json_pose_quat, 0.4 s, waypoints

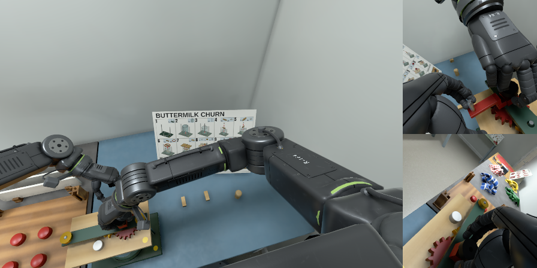R 312 165 242, 0 -2 -100, -2 100 -2, 31, tips 11 19 105, 20 62 106, 5 62 106, -8 35 48, -18 34 43. L 388 186 245, -47 1 -88, 1 100 0, 39, tips 12 -13 104, 20 -65 106, 5 -65 106, -8 -33 55, -18 -33 50. Base. Camera 127 -18 808, 60 -15 -79, -25 -97 0
{"right": {"position": [0.312, 0.165, 0.242], "rotation": [0.002, -0.011, 1.000, -0.008], "gripper": 0.031, "thumb": [0.011, 0.019, 0.105], "index": [0.020, 0.062, 0.106], "middle": [0.005, 0.062, 0.106], "ring": [-0.008, 0.035, 0.048], "little": [-0.018, 0.034, 0.043]}, "left": {"position": [0.388, 0.186, 0.245], "rotation": [0.241, -0.004, -0.970, -0.003], "gripper": 0.039, "thumb": [0.012, -0.013, 0.104], "index": [0.020, -0.065, 0.106], "middle": [0.005, -0.065, 0.106], "ring": [-0.008, -0.033, 0.055], "little": [-0.018, -0.033, 0.050]}, "base": [0.000, 0.000, 0.000]}

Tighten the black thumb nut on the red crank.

{"right": {"position": [0.317, 0.168, 0.245], "rotation": [-0.001, -0.304, 0.953, 0.002], "gripper": 0.010, "thumb": [0.013, 0.023, 0.105], "index": [0.020, 0.056, 0.106], "middle": [0.005, 0.057, 0.106], "ring": [-0.008, 0.034, 0.055], "little": [-0.018, 0.033, 0.051]}, "left": {"position": [0.388, 0.187, 0.244], "gripper": 0.040, "thumb": [0.013, -0.013, 0.104], "middle": [0.005, -0.066, 0.105], "little": [-0.018, -0.033, 0.049]}}
